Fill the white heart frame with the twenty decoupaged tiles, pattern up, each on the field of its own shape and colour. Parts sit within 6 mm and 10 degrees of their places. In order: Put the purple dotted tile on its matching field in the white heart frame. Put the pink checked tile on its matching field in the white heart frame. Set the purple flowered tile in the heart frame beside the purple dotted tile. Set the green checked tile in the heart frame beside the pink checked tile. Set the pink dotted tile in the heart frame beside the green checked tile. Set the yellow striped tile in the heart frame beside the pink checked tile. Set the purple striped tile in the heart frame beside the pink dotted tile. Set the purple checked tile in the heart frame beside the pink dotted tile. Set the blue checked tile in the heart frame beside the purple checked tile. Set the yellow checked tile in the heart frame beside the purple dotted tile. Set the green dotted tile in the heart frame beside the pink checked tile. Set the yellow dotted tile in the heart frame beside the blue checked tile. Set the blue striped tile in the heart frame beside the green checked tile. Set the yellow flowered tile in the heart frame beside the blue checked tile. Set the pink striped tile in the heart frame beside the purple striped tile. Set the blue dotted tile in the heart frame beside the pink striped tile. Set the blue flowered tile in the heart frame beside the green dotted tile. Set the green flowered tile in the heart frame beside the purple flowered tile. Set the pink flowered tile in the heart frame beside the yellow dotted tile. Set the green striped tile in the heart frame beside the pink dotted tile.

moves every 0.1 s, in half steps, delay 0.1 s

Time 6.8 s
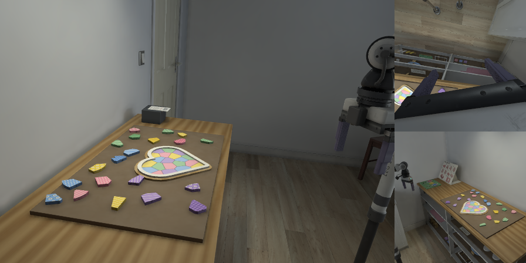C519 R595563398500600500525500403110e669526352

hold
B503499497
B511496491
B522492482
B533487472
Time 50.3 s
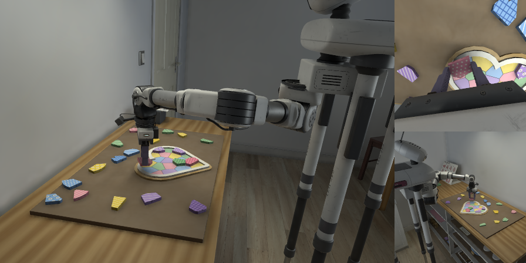C519 R465611483500600501478499597049e526541418

R571514550502506499500
R553516536502504499500
R537516525500504500500
R522514516
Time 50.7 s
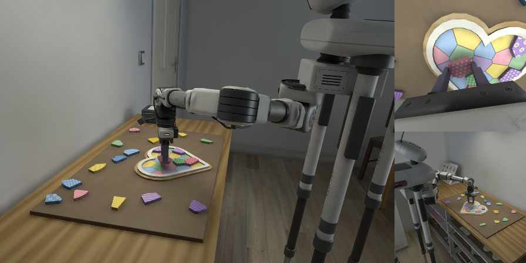C519 R480614493501600501482499598049e526540418

R510510507
R504504502
hold
R500500500
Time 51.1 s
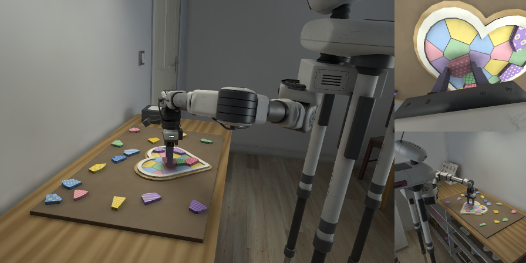C519 R483616495501600501483500599049e526541418

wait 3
R498502501
R498504501
R500508500
R500510500
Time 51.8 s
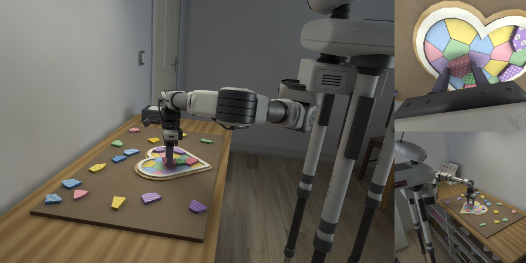C519 R483616495501600501483500599049e526541418

R500510500
R500508500
R501508502
R501506502500500500510
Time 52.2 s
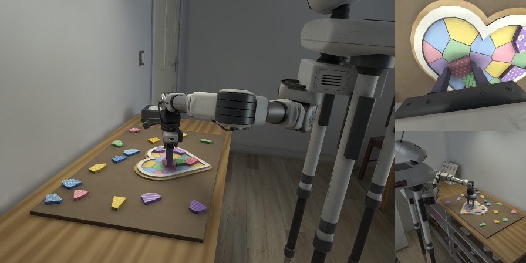C519 R483618495501600501483500599049e525542418

R501504502500500500507
hold
hold
hold
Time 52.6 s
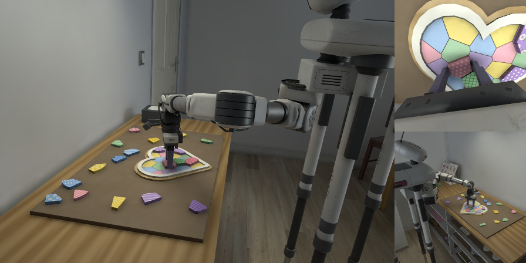C519 R483619496501600501483500599056e525543418

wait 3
R500490500
R498480497500502500514
R492472481
R483470463500504500500
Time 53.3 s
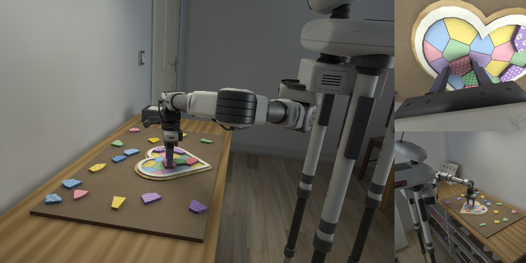C519 R483616495501600501484500599057e525542418

R472474437500508500500e532502470
R462480416500512500500
R455490399500514500500
R451496390500516500500
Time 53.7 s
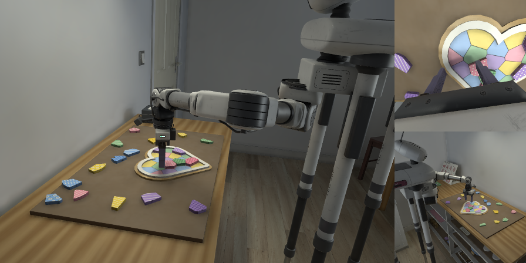C519 R474611478501600501492499600070e534541411

R448498387499516498500
R447500385499516498500
R447504385500516500500
R450508388500514500500
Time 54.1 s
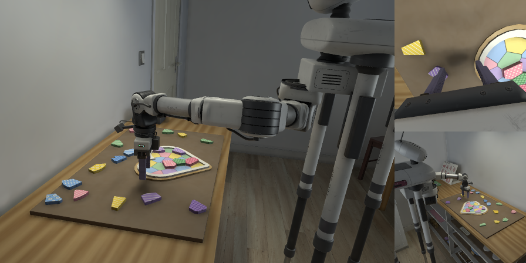C519 R464611457501600501502499600070e538543407

R454514398498514501500
R460520410498512501500
R469526433498510501500
R479528454500506500500
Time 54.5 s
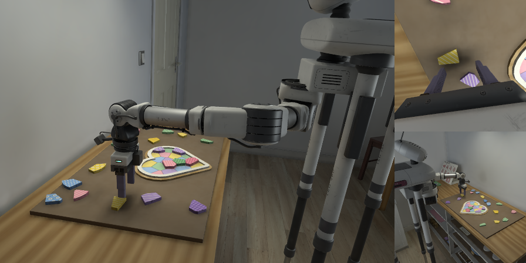C519 R455614436501600501511499599070e539547406

R487520475500504500500
R493514487
hold
R499504498
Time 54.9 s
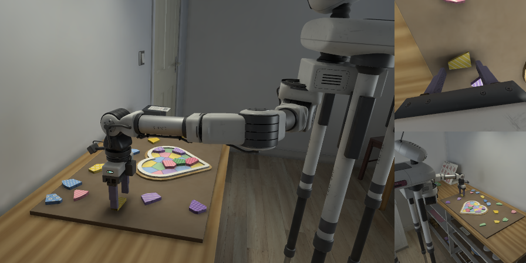C519 R453618431501600501514498599070e538550406

hold
R500500500
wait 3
R500504500
R498510501
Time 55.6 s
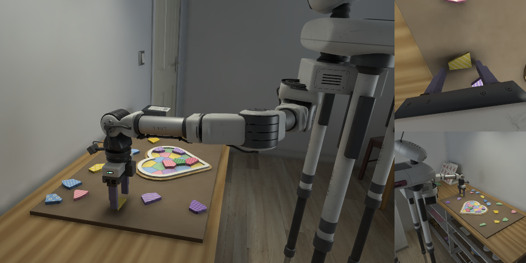C519 R452619431501600501514499599070e538550406

R498512501
R498512501500500500479
R500508500
R500504500
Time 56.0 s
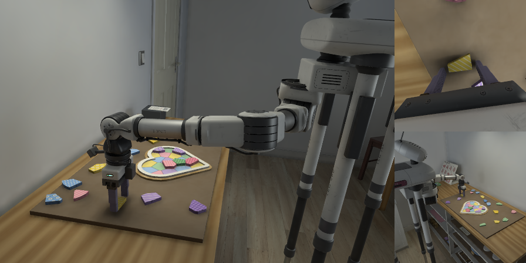C519 R452621431501600501514499599070e538551406

hold
hold
hold
hold
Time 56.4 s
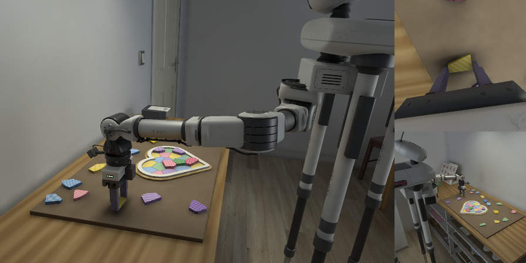C519 R452621431501600501514499599054e538552406

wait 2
R500488500
R502474503
R513462515500504500500
R528460532500510500500
R546466553500518500500
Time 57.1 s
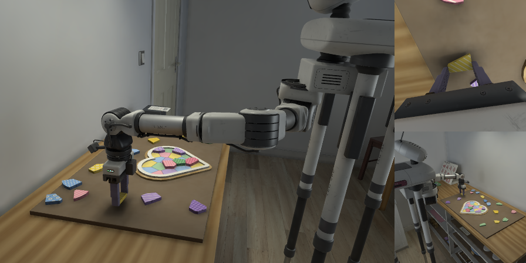C519 R453617433501600501515499599054e539549406

R560474573500524500500e525486487
R572486586500528500500
R580494595502532499500
R585498599502532499500
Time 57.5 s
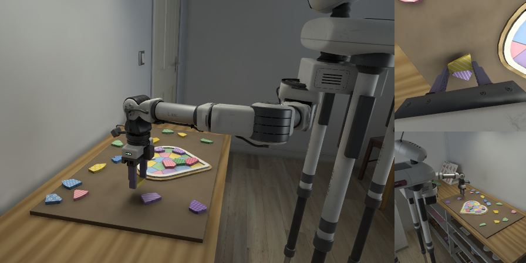C519 R465611447500600500531500595054e544545403

R584500600502532499500
R584500600502532499500
R585502601502532499500
R585502601502532499500
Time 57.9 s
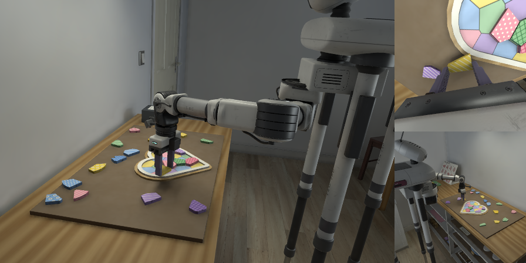C519 R484611467500600500553500585054e546543403

R584504600502532499500
R575510591500530500500
R566514578500526500500
R550516560502520499500
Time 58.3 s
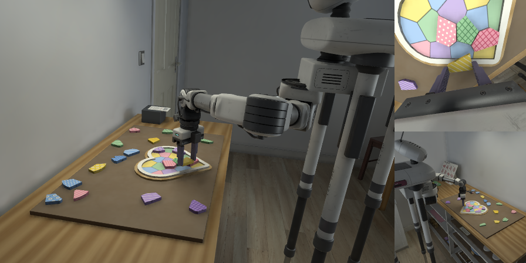C519 R501612487500600500571500571054e540542407

R535516542502514499500
R520512525502508499500
R509508513500504500500
hold
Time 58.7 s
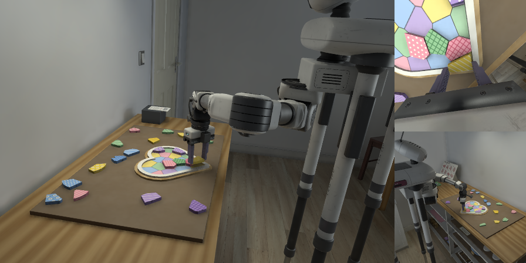C519 R510615497501600500578499562054e533543411

R500502500
R500502500
hold
R500500500
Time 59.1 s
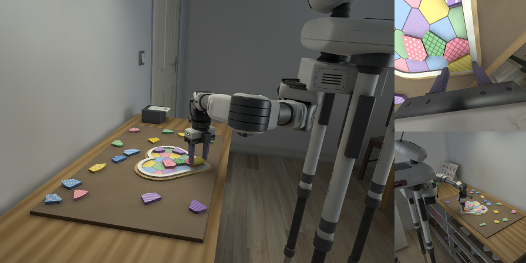C519 R510616497501600500578499562054e533543411

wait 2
R500500500499500498500
R502502499498502497500
R503504498499502496500
R500506497
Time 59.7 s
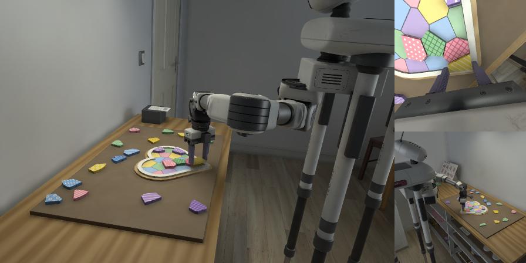C519 R510616497502600499579499562054e532543412

R499508498
R500510500
R500510500
R500510500
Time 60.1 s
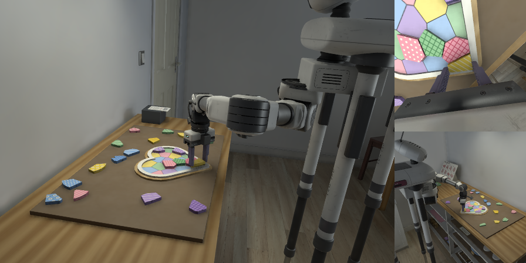C519 R510617497503600500579498561054e532544412

R500508500
R503506500
hold
R500500500
